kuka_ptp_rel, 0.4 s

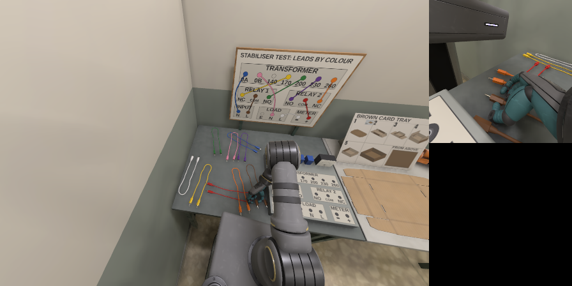R joints -14 61 -19 100 39 75 -131, 293 35 -1, -54 -22 -81, -37 93 0, 13, tips 14 22 91, 14 58 91, 5 36 62. Torso joints 595. Base. Camera 14 179 763, 62 17 -77, 26 -97 0

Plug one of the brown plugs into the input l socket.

GRIP(4.6)
SET_thumb({thumb_x 0.4, thumb_y 4.7, thumb_z -0.3})
SET_index({index_x 0.1, index_y -6.0, index_z 0.3})
